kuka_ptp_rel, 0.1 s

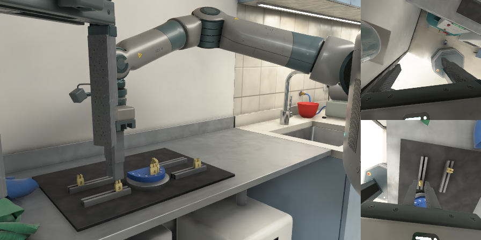R joints 108 4 -115 81 -67 71 10, 627 56 69, 0 0 -100, 87 -50 0, 23. L joints -5 127 12 118 125 -78 30, 430 436 253, 0 0 -100, 0 -100 0, 128. Torso joints 692. Base. Camera 233 643 336, 35 -92 -19, -93 -36 0

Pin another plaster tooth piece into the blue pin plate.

R: PTP_REL {A1 -0.43, A2 -0.11, A3 -0.17, A4 -0.12, A5 -0.34, A6 -0.29, A7 0.08}
L: PTP_REL {A1 0.05, A2 -0.02, A3 -0.03, A4 0.03, A5 -0.02, A6 -0.01, A7 0.01}
